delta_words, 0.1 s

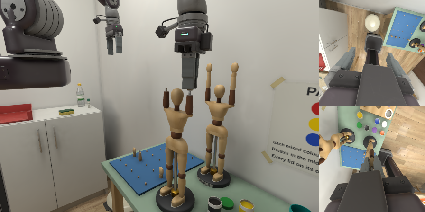R 75 35 423, 0 100 0, -45 0 -89, 15. L -228 -90 910, 0 100 0, 61 0 -79, 94. Base. Camera 400, 0 21 98, 100 0 0

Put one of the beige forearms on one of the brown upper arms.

R left 1 down 7 tipaway 0 close 15 L right 0 tipaway 0 B500500500
